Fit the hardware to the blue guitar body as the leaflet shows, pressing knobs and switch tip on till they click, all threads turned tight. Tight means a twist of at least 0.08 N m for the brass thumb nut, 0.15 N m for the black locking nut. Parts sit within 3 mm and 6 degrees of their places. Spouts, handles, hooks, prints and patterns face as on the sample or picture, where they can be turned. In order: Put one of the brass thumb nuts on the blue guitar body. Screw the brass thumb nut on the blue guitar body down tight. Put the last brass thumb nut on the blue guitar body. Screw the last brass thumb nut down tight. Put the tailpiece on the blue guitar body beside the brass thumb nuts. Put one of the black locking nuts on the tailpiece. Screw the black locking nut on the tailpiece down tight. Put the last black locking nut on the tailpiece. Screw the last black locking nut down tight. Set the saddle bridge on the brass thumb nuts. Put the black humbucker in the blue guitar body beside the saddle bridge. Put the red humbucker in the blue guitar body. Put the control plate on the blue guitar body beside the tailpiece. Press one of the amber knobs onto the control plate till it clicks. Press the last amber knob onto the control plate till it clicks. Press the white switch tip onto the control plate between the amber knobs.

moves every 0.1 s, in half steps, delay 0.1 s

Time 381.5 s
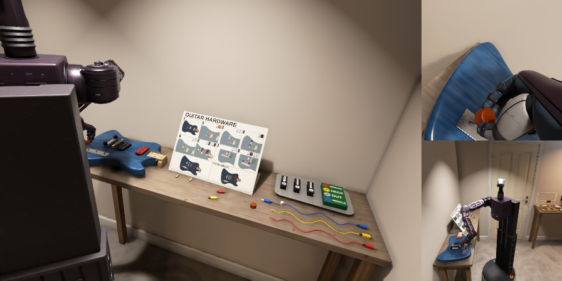C526 R353642508500600500534500594017t511523604i519552605m505553605r492536547l482535543e396555491

R499514497
R501508498
R501508498
R499508497
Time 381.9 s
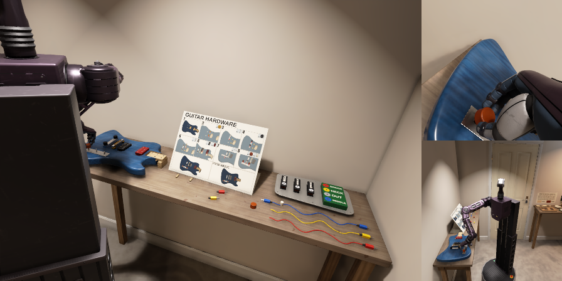C526 R353645508500600500534500594017t513523604i520553605m505553605r492536547l482535543e396557490

R499508497
hold
hold
hold
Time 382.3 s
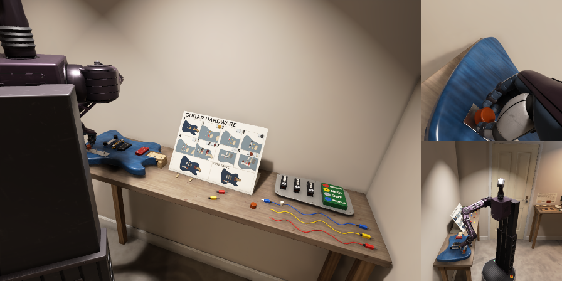C526 R353647508500600500534500594017t513523604i520553605m505553605r492536547l482535543e395559490

R499502497t501514496i499493498m500493497
R499506497t502527490i498487495m500487494r500500501l500499501
R499510497t505538480i497480491m499481490
R499510497t505539479
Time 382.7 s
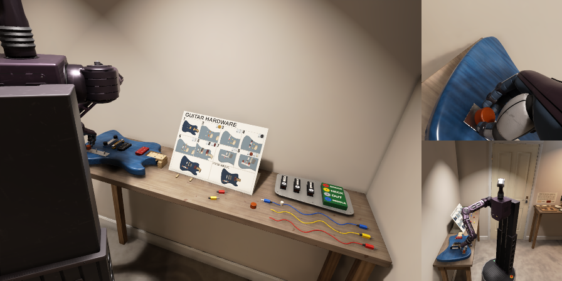C526 R353648508500600500534500594016t513524604i520552605m505553605r492536547l482535543e395559490

R499510497t506539478i495480491m497480490r500501499l500501499
R499510497i492483492
R499512497t512538479m494478489
R503516499
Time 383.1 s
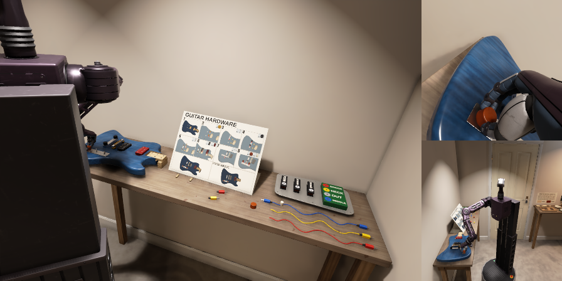C526 R352649508500600500534500594013t507526603i522548604m509554605r492536547l481535543e395561490

R503518499t514538479m495477488
R503522497
R502526496t510538479i494485493m497479490e506524496
R501528498e510530496
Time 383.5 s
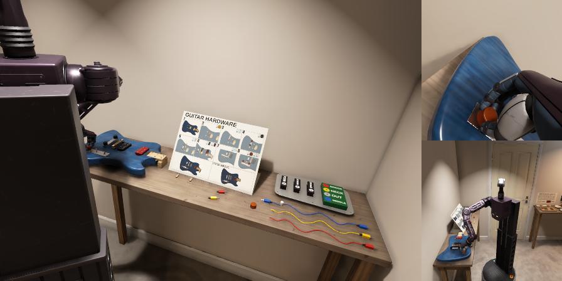C526 R352649508500600501534499594012t509526604i523547604m508554605r492536547l481535543e395561489

R503528497e506526496
hold
hold
hold
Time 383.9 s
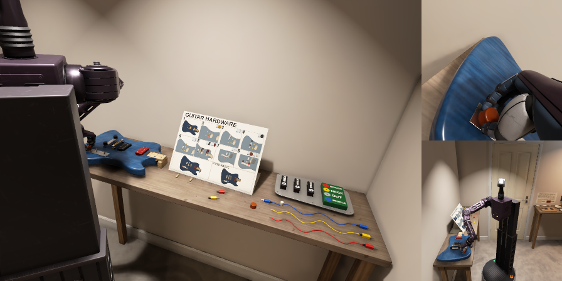C526 R352650509500600501534499594013t507526603i519548604m506554605r492536547l481535543e396563489

R506510496t510532484i498487494m498483492
R506498496t508525490i499491496m499486495
R506494496t507518494i499494498m500489497
R506492496t506514496i499496499m501491498
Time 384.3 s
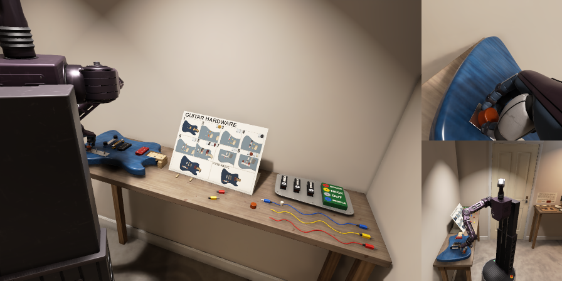C526 R352650509500600501534499594013t507525604i520549604m504554605r492536547l481535543e396563490

R505492498t505512497i499496499m499492498
R503492497t503510498i499497499m499493498
R503492497t502509498m499494498
Rt502508498i499498499m500495498
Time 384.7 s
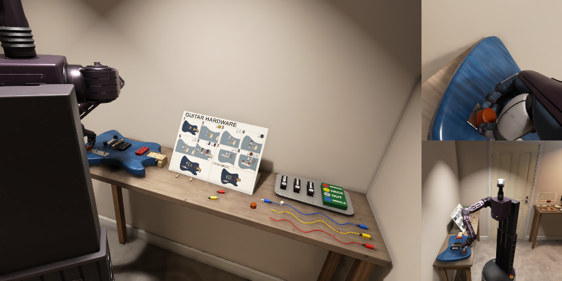C526 R352649509500600500534500594016t509524604i521550605m506554606r492536547l481535543e397562490

Rr500499501l501499501
Rt501507498
Ri499498499m499496498r500499502l501499502
Rt500503499i499499499m500498499r500500501l500500501
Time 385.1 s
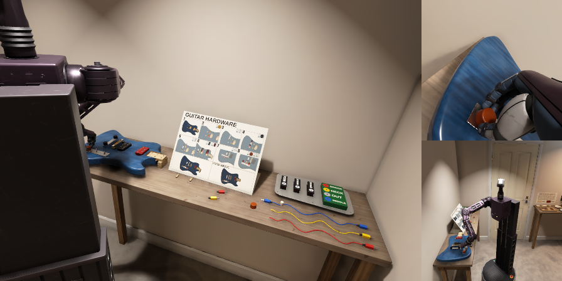C526 R352649508500600500534500594017t510523604i521551605m506555606r492536548l482535543e397562490

Rt500501500i500499500m500499500r500501499l500501499
Rt500498500i500502500m500502500l500500499
Rt500496500i500504500m500504500l500500499
Rt501494500i500508500m500507500r500499501l500499501
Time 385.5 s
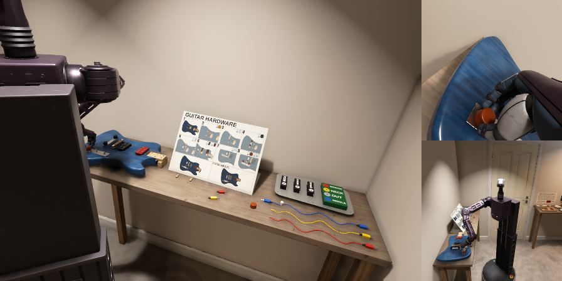C526 R352648508500600500534500594021t510521605i521554605m506556606r492536548l482535543e397562490

Rt502496500i499508500m500505500r500498504
Rt502498500i499505500m499502499r500498505l500499505
Rt502500500i499501500
R499492497t501501500l500500502
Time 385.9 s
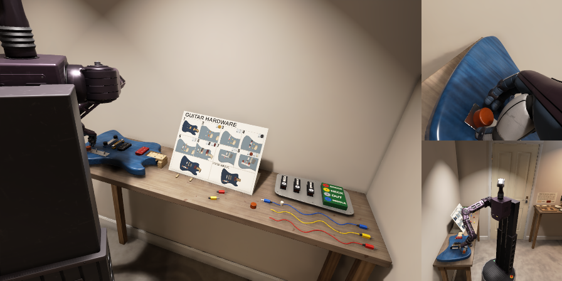C526 R353648508500600500534500594032t511517605i520561605m506562606r492534551l482534545e397562490

R499480497r500500502l501499502
R500464496t500499500i500501500m500501500l501499502
R502450490
R509452473r500500502e509460508
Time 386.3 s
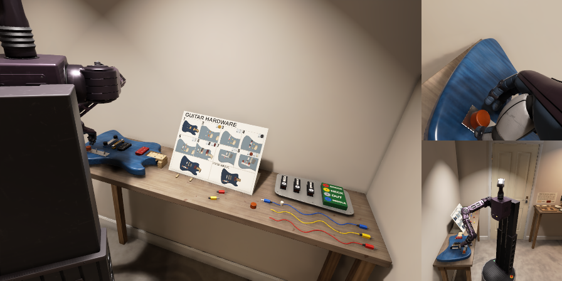C526 R353644508500600500534500594031t512517605i520561605m505562605r492534554l482533549e398558491

R518464451e502462505
R523480436e493466501
R523492431e484470497
R517498449e480476496
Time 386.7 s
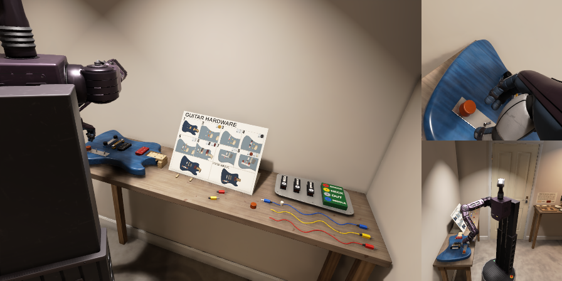C526 R355638501500600500534500594033t512517605i520562605m505562605r492534555l482532550e399552492

R509500473
hold
hold
hold
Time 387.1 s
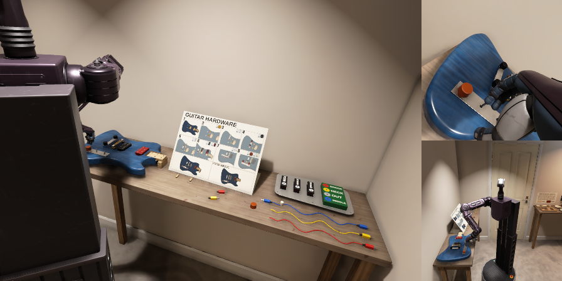C526 R358637494500600500534500594033t512517605i520562605m505562605r492534556l482532550e396549491

hold
hold
B500500498
B500499493
B501497486
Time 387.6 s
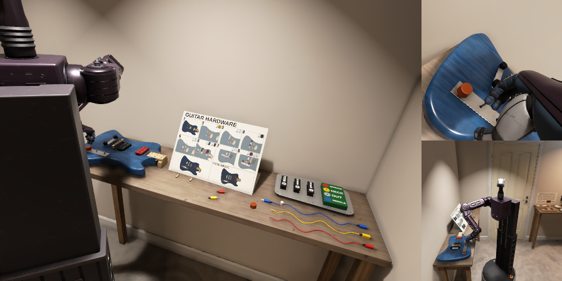C526 R358637494500600500534500594033t512517605i520562605m505562605r492534556l482532550e396549491

B501495478
B501493470
B502492462
B502490454
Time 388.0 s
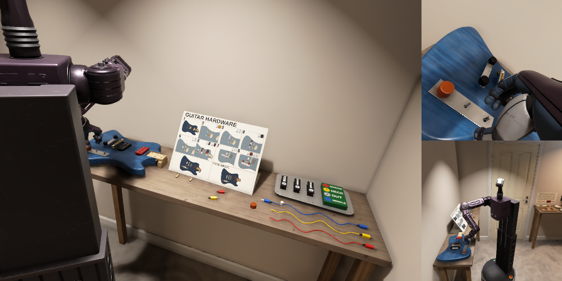C526 R370637498500600500542500591033t512517605i520562605m505562605r492534556l482532550e408549491

B502489447
B502488442
B503487436
B503485430
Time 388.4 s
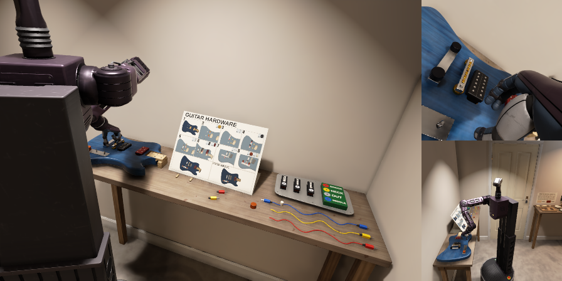C526 R392637501500600500556500583033t512517605i520562605m505562605r492534556l482532550e429549489

B503484426
B503483422
B503483418
B503483416
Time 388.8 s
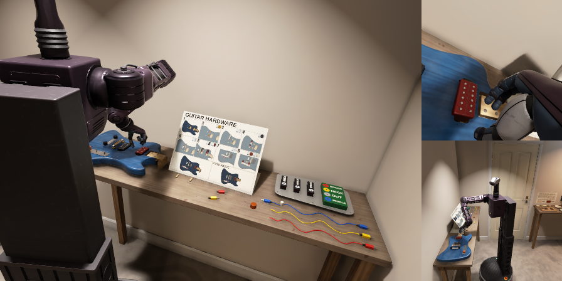C526 R424637501500600500573500568033t512517605i520562605m505562605r492534556l482532550e457549480

B502482413
B503481411
B503481411
B503482412
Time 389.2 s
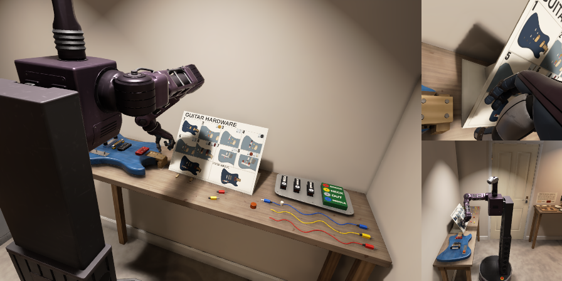C526 R454637492500600500586500550033t512517605i520562605m505562605r492534556l482532550e478549468

B503481412
B503482415
B503482418
B503483420
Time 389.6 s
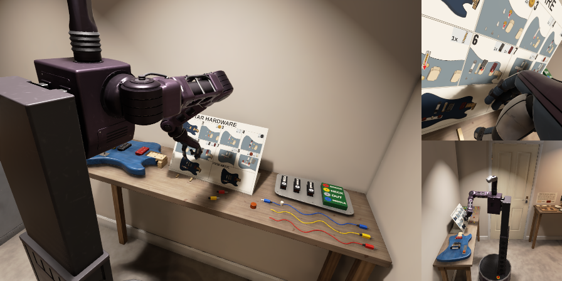C526 R488637473500600500597500525033t512517605i520562605m505562605r492534556l482532550e507549440

B503484423
B502485429
B502486434
B502487439
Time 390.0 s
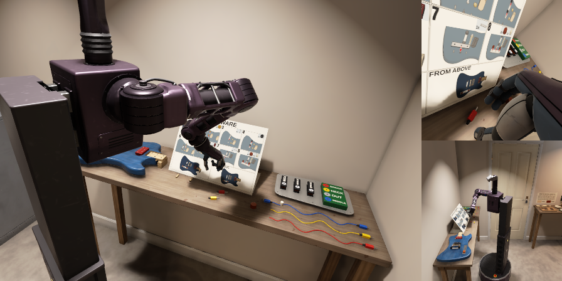C526 R510637453500600500600500504033t512517605i520562605m505562605r492534556l482532550e521549416

B502489444
B502490452
B502491458
B502493465
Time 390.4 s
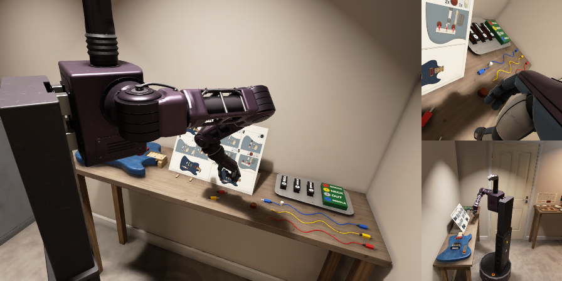C526 R522637437500600500599500489033t512517605i520562605m505562605r492534556l482532550e528549398

B501495473
B501496481
B501497489
hold
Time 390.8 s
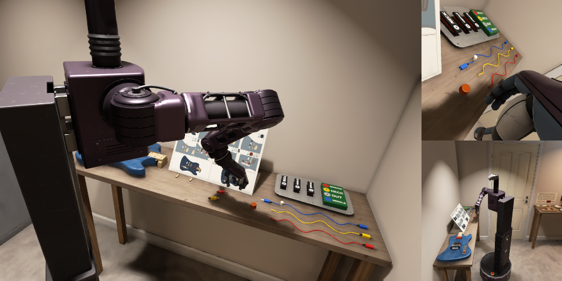C526 R526637429500600500599500483033t512517605i520562605m505562605r492534556l482532550e530549391

hold
hold
hold
hold
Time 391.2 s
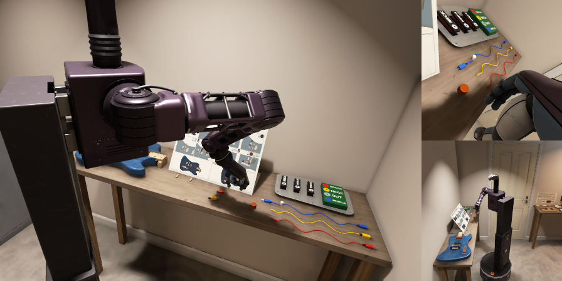C526 R526637429500600500599500483033t512517605i520562605m505562605r492534556l482532550e530549391

hold
R525500508
R554500516
R579498523
R583498524e505492487
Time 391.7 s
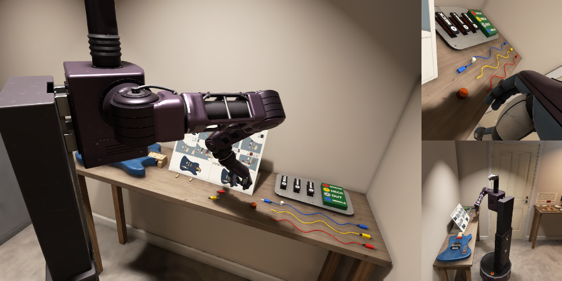C526 R531638431500600500599500483033t512517605i520562605m505562605r492534556l482532550e531549390

R579498523e505502489
R566498519501498498500e505516487
R538500512e505522487
hold
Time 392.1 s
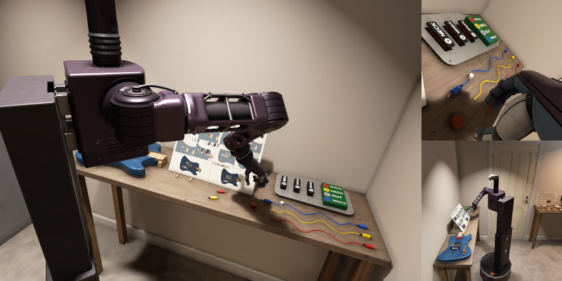C526 R548637435500600500599500484033t512517605i520562605m505562605r492534556l482532550e532551386

hold
hold
hold
hold
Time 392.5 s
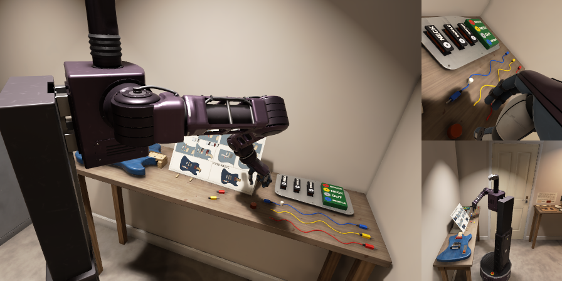C526 R549637435500600500599500484033t512517605i520562605m505562605r492534556l482532550e532551386

R498522499
R497546501
R496564500e491562501
R496568500e488566497
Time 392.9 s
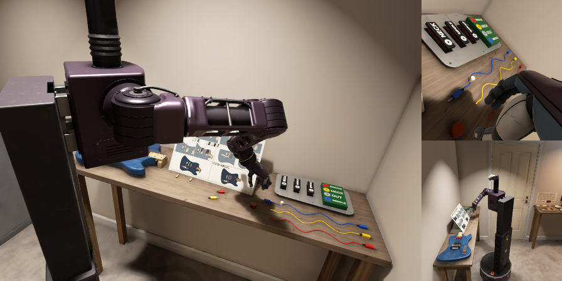C526 R549642435500600500599500484033t512517605i520562605m505562605r492534556l482532550e532555387

R496564498
R497554501
R497532501
hold
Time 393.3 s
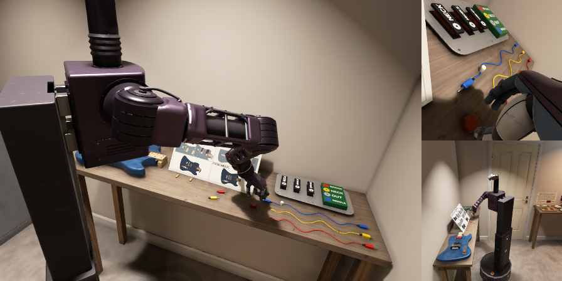C526 R549655435500600500599500484033t512517605i520562605m505562605r492534556l482532550e528567388

hold
hold
R497516501e495526491
R497534501500502500500e488546486
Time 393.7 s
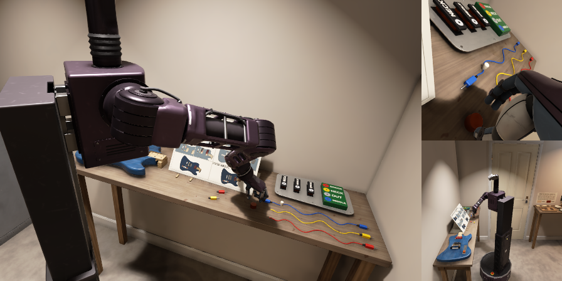C526 R549656435500600500599500484033t512517605i520562605m505562605r492534556l482532550e528569387

R496540498
R498530499
R497518501
R497506501
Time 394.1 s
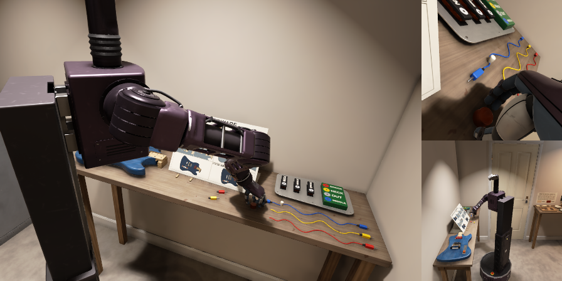C526 R549663435500600500599500483033t512517605i520562605m505562605r492534556l482532550e526576387

hold
Rt501506500i500495500m500495500
hold
Ri500495500m500495500
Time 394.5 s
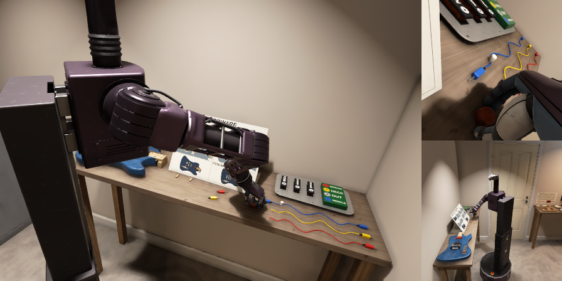C526 R549663435500600500599500483025t513521605i520558605m505559605r492534556l482532550e526576387

Rt500505500i500495500m500495500
Rt500504500i500495500m500495500
Rt500502500i500495500m500495500
Rt500502499i500498499m500499499
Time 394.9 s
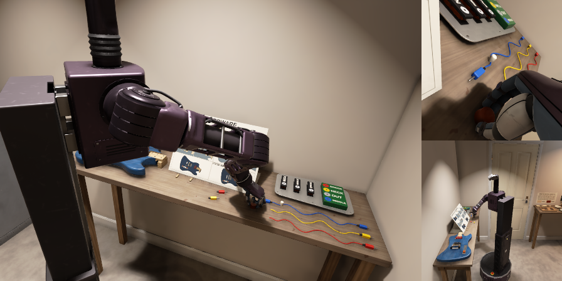C526 R549663435500600500599500483019t513523605i520554606m505554606r492534556l482532550e526576387

Rt501508498i500497499m500498499r500500499l500500499
Rt501513496i499496498m500497498r500500497l500500498
Rt501512497l501500498
Ri499494498m500495498l501500498
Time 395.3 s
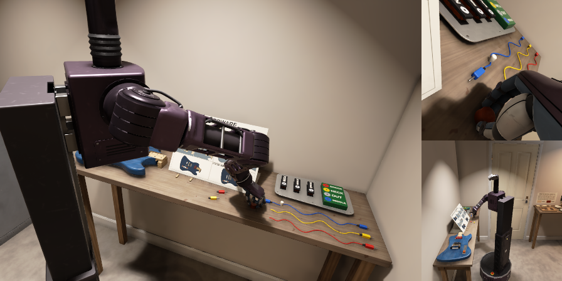C526 R549663435500600500599500483017t513525604i520554605m505554605r492534553l482533548e526576387

Rr500500498l501500498
Rr500500498l500500498
Rr499500498l500500498
Rr499500498l500500498
hold
R497490501r500501498l500501498
R497476501
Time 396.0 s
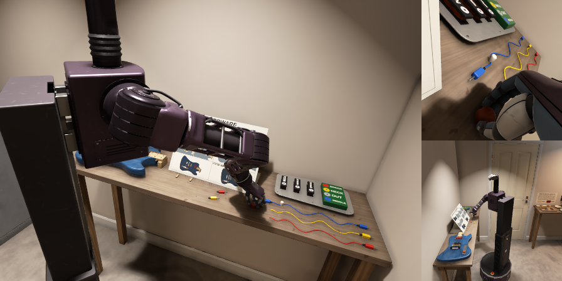C526 R549663435500600500599500483017t513525604i520554605m505554605r491534550l482533545e526576387

R498456499
R500438500500500500500
R497422501r500501499l500501499e525444487
R497408501e525424491
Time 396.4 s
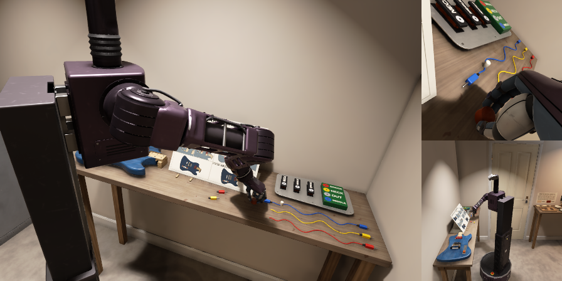C526 R549654435500600500599500483017t513525604i520554605m505554605r492535548l482534543e530568384

R480412502e518410510
R449428502e506418522
R420456505e495452528
R402480506e484478539
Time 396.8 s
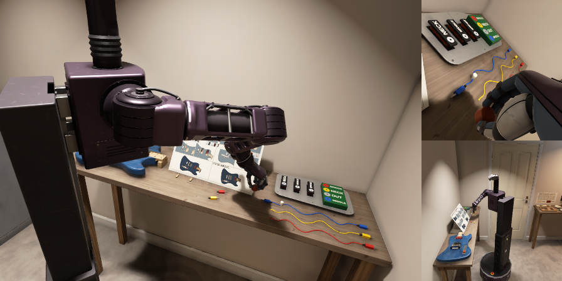C526 R545640435500600501599500483017t513525604i520554605m505554605r492535548l482534543e532556385

R403496509e477484549
R413500506e471478557
R437500506e478480543
R466498503e485490524
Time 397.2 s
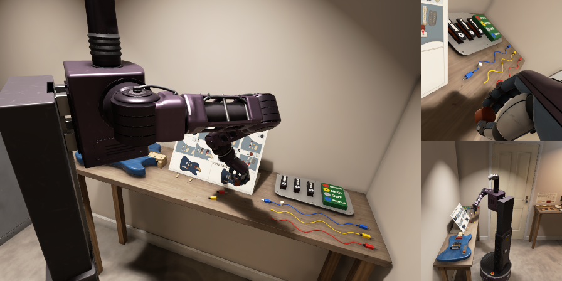C526 R527637437500600500599500483017t513525604i520554605m505554605r492535548l482534543e528551394

hold
hold
hold
hold
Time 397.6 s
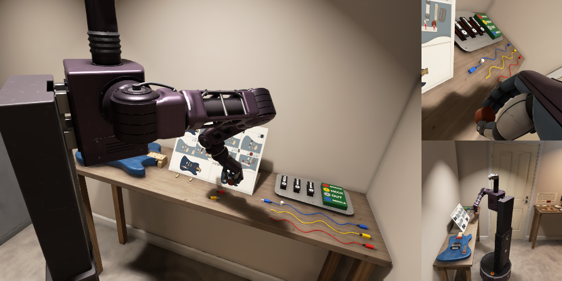C526 R523637437500600500599500483017t513525604i520554605m505554605r492535548l482534543e526550397

B500500504
B500500510
B499501519
B499501526
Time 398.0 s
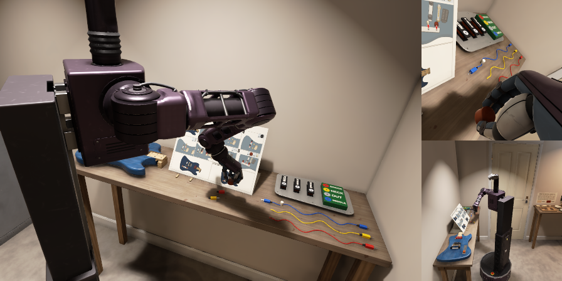C526 R522637439500600500599500485017t513525604i520554605m505554605r492535548l482534543e526550400

B499502534
B499502541
B499502549
B499501555
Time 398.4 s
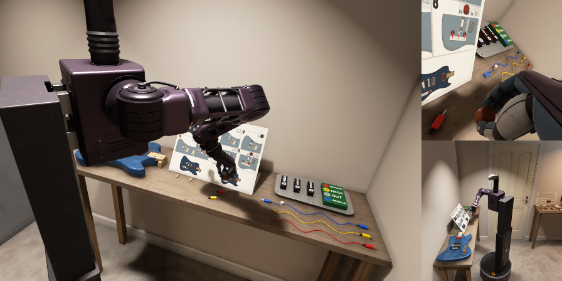C526 R515637449500600500600500495017t513525604i520554605m505554605r492535548l482534543e523550412

B498502561
B498503566
B498503572
B498503577
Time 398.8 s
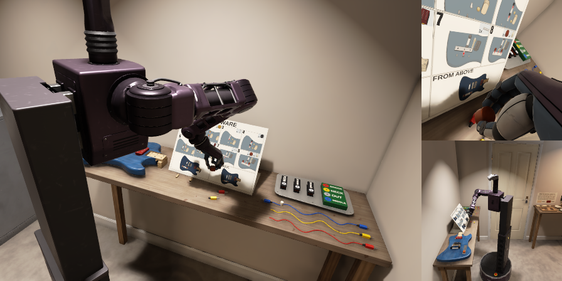C526 R503637462500600500599500510017t513525604i520554605m505554605r492535548l482534543e517550425

B497503580
B497503582
B497503585
B498503587
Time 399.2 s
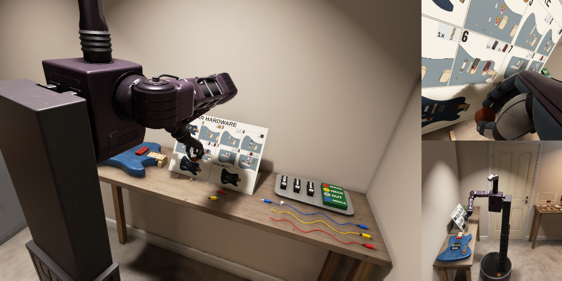C526 R482637478500600500595500533017t513525604i520554605m505554605r492535548l482534543e504550445

B498503588
B497503589
B497503588
B497503586
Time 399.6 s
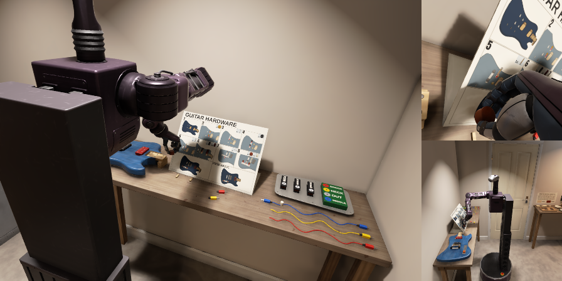C526 R451637491500600500582500558017t513525604i520554605m505554605r492535548l482534543e478550467

B498503585
Rt502510497r500501499l500501500 B498503581
B498503579
B498503575
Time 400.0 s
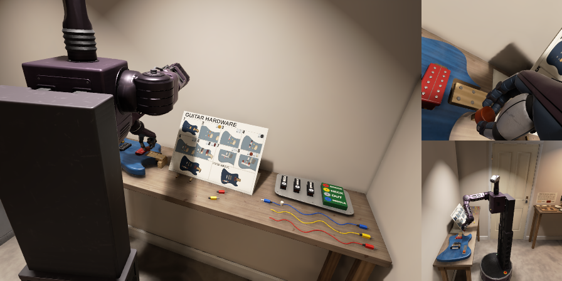C526 R422637494500600500565500576017t513525604i520554605m505554605r492536547l482535543e455550478

B498503570
B498503566
B498502560
B498502554
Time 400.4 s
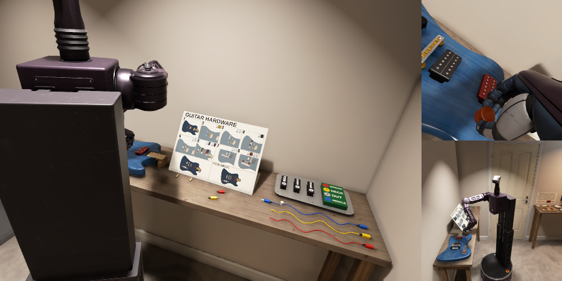C526 R399637492500600500549500587017t514525604i520554605m505554605r492536547l482535543e435550482

B499502546
B499502540
B499501533
B499501525
